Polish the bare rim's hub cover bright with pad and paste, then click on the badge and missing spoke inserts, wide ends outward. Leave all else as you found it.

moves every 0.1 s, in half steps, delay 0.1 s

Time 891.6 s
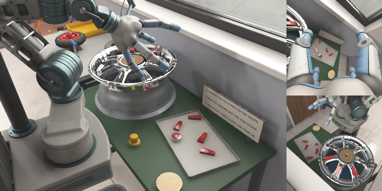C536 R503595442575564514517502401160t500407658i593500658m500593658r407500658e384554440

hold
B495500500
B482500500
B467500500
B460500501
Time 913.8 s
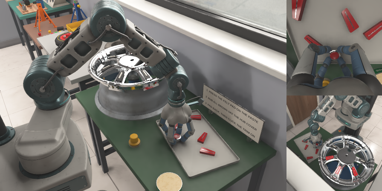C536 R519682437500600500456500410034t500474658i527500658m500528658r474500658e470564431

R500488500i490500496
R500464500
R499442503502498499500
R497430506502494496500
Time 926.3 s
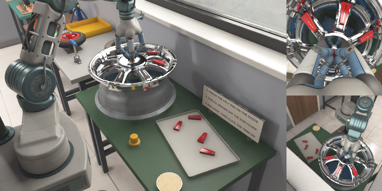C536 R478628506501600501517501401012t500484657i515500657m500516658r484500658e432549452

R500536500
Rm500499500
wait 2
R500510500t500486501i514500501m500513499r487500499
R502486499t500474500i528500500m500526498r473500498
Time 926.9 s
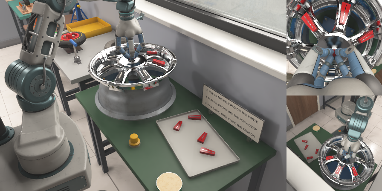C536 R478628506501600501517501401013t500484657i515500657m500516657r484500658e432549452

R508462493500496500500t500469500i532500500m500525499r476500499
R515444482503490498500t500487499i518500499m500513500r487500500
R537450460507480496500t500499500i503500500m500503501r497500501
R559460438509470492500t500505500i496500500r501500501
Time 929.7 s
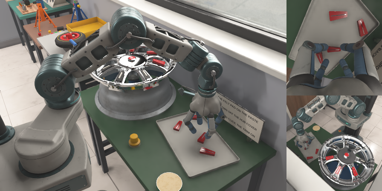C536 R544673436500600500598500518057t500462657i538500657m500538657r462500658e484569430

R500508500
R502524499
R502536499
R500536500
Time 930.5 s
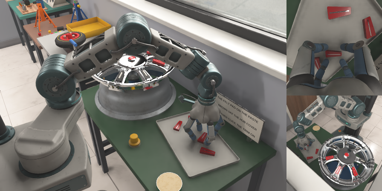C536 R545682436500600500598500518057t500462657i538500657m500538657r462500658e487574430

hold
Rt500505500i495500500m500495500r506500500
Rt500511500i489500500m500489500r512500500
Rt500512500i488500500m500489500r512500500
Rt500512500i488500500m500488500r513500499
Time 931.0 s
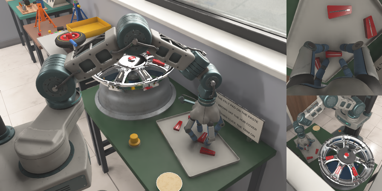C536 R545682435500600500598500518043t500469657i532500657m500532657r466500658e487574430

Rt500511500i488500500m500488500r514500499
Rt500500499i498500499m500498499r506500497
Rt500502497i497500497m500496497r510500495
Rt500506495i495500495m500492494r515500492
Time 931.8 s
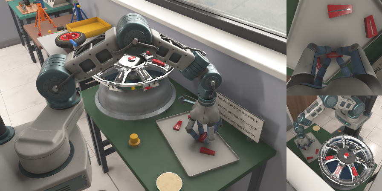C536 R545682436500600500598500518029t500475656i521500655m500523656r471500657e488574430

Re518476494
R500484500e510472494
R498460501e494464494
R490434503503500498500e471454494
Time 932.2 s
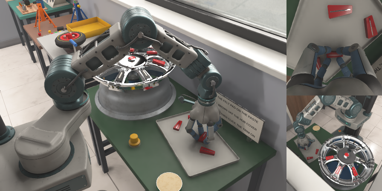C536 R545682436500600500598500518029t500475656i522500655m500523656r471500657e491569429

R476422507505502497500i496499499r513499495
R457408514506506494500
R442396520508508493500i497499499r513499495
R433390523508510493500i496499499r513499495
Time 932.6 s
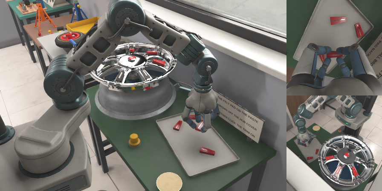C536 R540666437503600503599497516029t500475656i522500655m500523656r471500657e481557428

R427390526508510493500i496499498r513499495
R422396529508512493500i496498498r513498495
R416400535509512495500i496498498r513498495
R412408540507514496500i497498499r513498495
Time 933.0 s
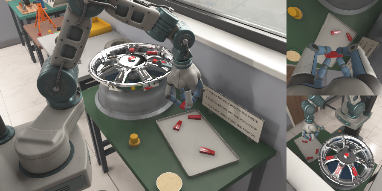C536 R523640444511599509599489507029t500475656i522500655m500523656r471500657e450541427

R411414545505514497500i497498499m499496498r513498495
R404426554505518497500i497498499m499496498r513498495
R399438561505520497500i497498498m499496498r513498495
R393454567503522498500i497498498m499496498r513498495
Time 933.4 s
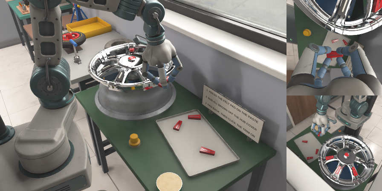C536 R504624454516598512599485495029t500475656i522500655m500523655r471500657e425536426

R392470573503524498500i497498499r513498495
R391486575505526497500i497498499m499496498r513498495
R392498577504528495500i497498499r513498494
R393508579504526495500i497498499r513498495
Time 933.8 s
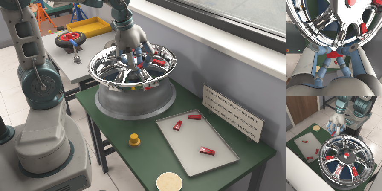C536 R484618467520597512596483479029t500475656i522500655m500523655r471500657e412536424

R394516581504526495500i497498499m499496499r513498495e458504504
R397522577503524494500i497497499r513498495
R399526573505524493500t500507497i497497499r513497495
R416524563505520493500i497497499r513497495
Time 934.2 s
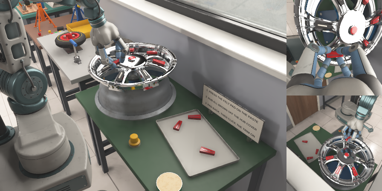C536 R462621484526596510590480461029t500475656i522500655m500523655r472500657e403537424

R500500500500500500500i497497499r513497495
Ri497497499r513497495
Ri497497499r513497495
Ri497497499r513497495
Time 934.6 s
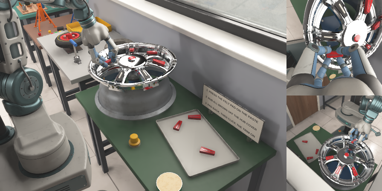C536 R457622488528596509587479456029t500475656i522500655m500523656r472500657e401537425

Ri497497498r513497494
Ri497497498m500497498r513497494
R492502507500502500500i497497499r513497495
R476508519502506499500i497497499r513497495
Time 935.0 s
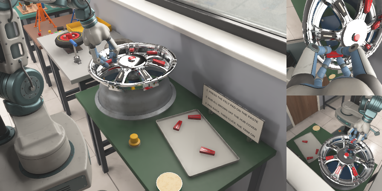C536 R457622488528596509588479457029t500475656i522500655m500523656r472500657e401537425

R462512527502510496500i498497499r513497495
R458514531504512495500i497497499m500497499r513497495
R500500500500500500500i497497499r513497495
Ri497497499r513497495
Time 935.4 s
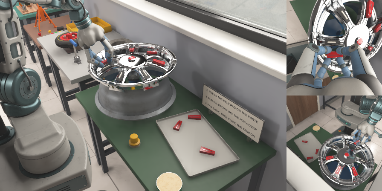C536 R450625493530595509584478451029t500475656i522500655m500523655r472500657e400537428

Ri498497499r513497495
Ri498497499r513497495
Ri498497499r513497495
Ri497497499r513496495
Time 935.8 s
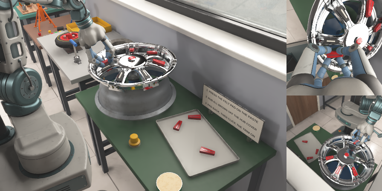C536 R452624491529595509586478453029t500475656i522500655m500523655r472500657e401537427

R495500503i497497499r513496495
R487504510502504499500i497497499r513496495
R481506516501506497500i498497499r513496495
R478506518501506497500i498497499r513496495
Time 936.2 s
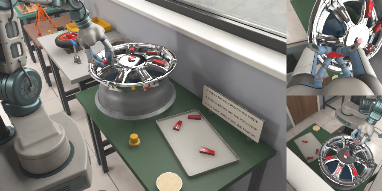C536 R451625492529595509585478452029t500475656i522500655m500523655r472500657e400537428

R500500500500500500500i498497499r513496495
Ri497497499r513496495
Ri497497500r513496495
Ri497497500r513496495
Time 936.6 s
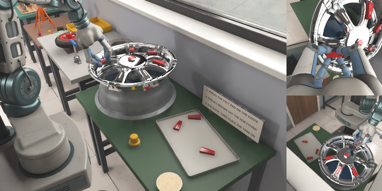C536 R450625493530595509584478451029t500475656i522500655m500523655r472500657e400537428

Ri497497499r513496495
Rt500507497i497497499r513496495
R502500499i497497499m500498500r513496495
Ri498497499r513496495 B500500502
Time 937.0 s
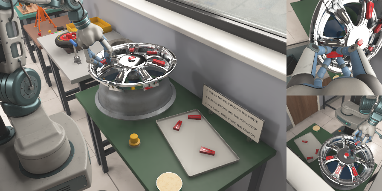C536 R450625493530595509584478451029t500475656i522500656m500523655r472500657e400537428

R503500498i497497499r513496495 B500500504
R505500497500502500500i497497498r513496495 B500500507
R508498498i497497498r513496495 B500500509
R510498497500502500500i498497499r513496495 B500500510
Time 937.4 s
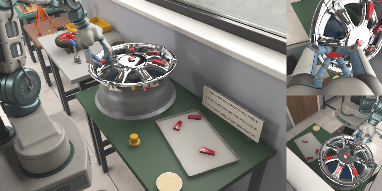C536 R449625493530595509585478452029t500475656i521500656m500523656r472500657e400537428

R511500496500504500500i498497499r513496495 B500500512
R515500494500504500500i499497500r513496495 B500500513
R519500493500504500500i499497500r513496495 B500500515
R523500491500506500500i499497500r513496495 B500500516
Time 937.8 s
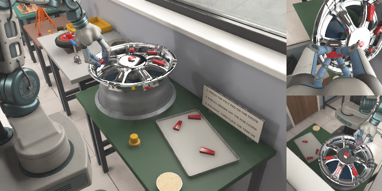C536 R448625493530595509585478453029t500475656i521500655m500523656r472500657e399537428

R524500490500506500500i498497499r513496495 B500500518
R526500489500506500500i498497499r513496495 B500500519
R529500490500508500500i498497499r513496495 B500500520
R531500489500508500500i498497499m499497499r513496495 B500500521
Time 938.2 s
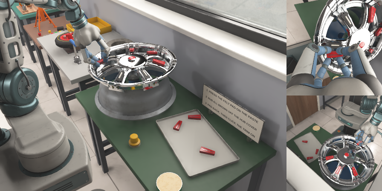C536 R447625494529595510586478454029t500475656i521500655m500523656r472500657e398537428

R534500487500508500500i499497499r513496495 B500500522
R536500486500508500500i499497499r513496495 B500500523
R537498488500508500500i499497499r513496495 B500500523
R537498488500510500500i498497500r513496495 B500500524
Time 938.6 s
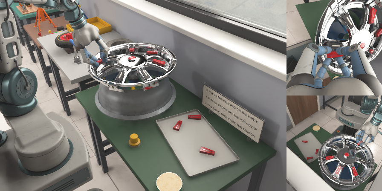C536 R446625494529595510586478454029t500475656i521500655m500523656r472500657e397537428

R539500487500510500500i498497500m499498499r513496495 B500500524
R540500486499510498500i498497500m499498499r513496495 B500500524
R540500486499510498500i498497499r513496495 B500500523
R540500486500510500500i499497499m499498499r513496495 B500500524
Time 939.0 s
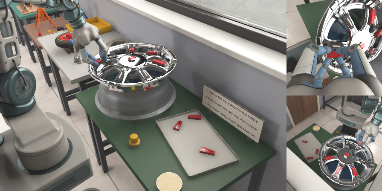C536 R445625494529595510586478455029t500475656i521500656m500523656r472500657e396537429

R540500486500510500500i499497499m499498499r513496495 B500500523
R539500484500510500500i499497499m499498499r513496495 B500500523
R539500484500510500500i498497500m499498499r513496495 B500500522
R539500487500508500500i498497500m499498499r513496495 B500500521
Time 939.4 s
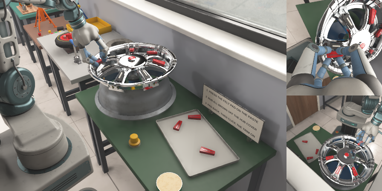C536 R446625494529595510586478454029t500475656i521500655m500523656r472500657e395537429

R537500488502508499500i498497500m499498499r513496495 B500500520
R537500488502510499500i499497499m499498499r513496495 B500500519
R534498487500510500500i499497499m499498499r513496495 B500500518
R532498488500508500500i499497499m499498499r513496495 B500500517
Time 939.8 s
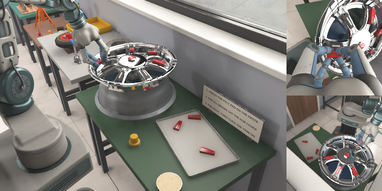C536 R446625494530595510586478454028t500475656i521500656m500523656r472500657e394537430

R531500489500506500500i498497499m499498499r513496495 B500500515
R529500490500506500500i498497499m499498499r513496495 B500500513
R527500491500506500500i499497499m499498499r513496495 B500500511
R523500491500506500500i499497500m499498500r513496495 B500500510
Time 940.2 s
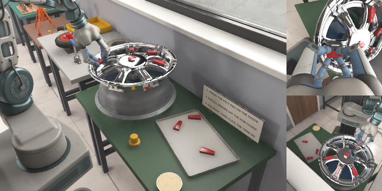C536 R447625494529595510586478453028t500475656i521500655m500523655r472500657e394537430

R519500493500506500500i499497500m499498500r513496495 B500500508
R518500494i499497500m499498499r513496495 B500500507
R515500494500504500500i499497499m499498499r513496495 B500500504
R510500494i499497499m499498499r513496495 B500500502
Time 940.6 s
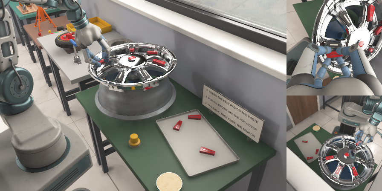C536 R448625493529595509585478452028t500475656i521500655m500523656r472500657e394537430

R510500497500502500500i499497499m499498499r513496495
R508500498i499497500m499498499r513496495
R506500499500502500500i499497500m499498499r513496495
Ri499497500m499499499r513496495
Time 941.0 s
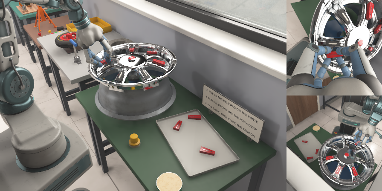C536 R450625493530595509585478451028t500475656i521500655m500523656r472500657e395537431

Ri499497500m499499500r513496495
Ri499497500m499499500r513496495
Ri499497500m499499500r513496495
Ri499497499m499498499r513496495
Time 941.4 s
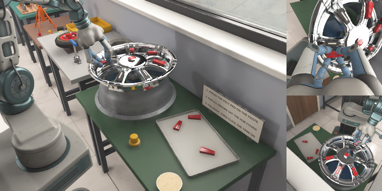C536 R451625493530595509584478451028t500475656i521500655m500523656r472500657e395538431

Ri499497499m499498499r513496495
Ri499497499m499499499r513496495
R498500501i499497500m499499500r513496495
R490502506499502498500i500497500m499499500r513496495
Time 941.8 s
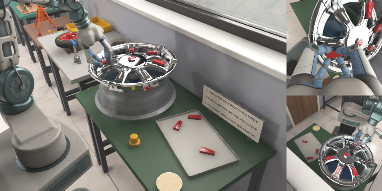C536 R451625493530595509584478451028t500475656i521500655m500522655r472500657e395538431

R482504513501502497500i500497500m499499500r513496495
R485504511501502497500i499497500m499499499r513496495
R493502504i499497500m499499499r513496495
Ri499497500m499499499r513496495
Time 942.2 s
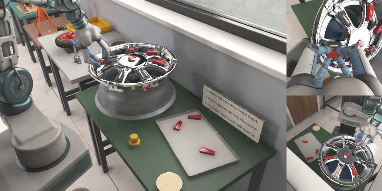C536 R448625494531595509583477449028t500475656i521500655m500523655r472500657e394538432

Ri499497500m498499500r513496495
Ri499497500m498499500r513496495
R502504503500502500500i500497500m498499500r513496495
R501512513503508501500i500497500m498499500r513496495
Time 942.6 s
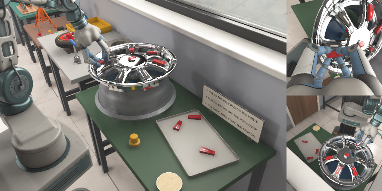C536 R448626495531595508583477449028t500475656i521500655m500522655r472500657e394538432

R501522518503510501500i500497500m498499500r513496495
R503528517503508501500i499497500m498499500r513496495
R506526510503504501500i499497500m498499500r513496495
R506518506i499497499m498499499r513496495
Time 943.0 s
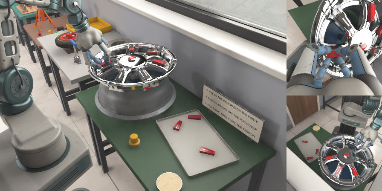C536 R448631498531595508580479444028t500475656i521500655m500522656r472500657e396539436

R504512502i499497499m498499499r513496495
R503512501i500497499m498499499r513496495
Ri500497500m498500500r513496495
R503504498i500497500m498500500r513496495
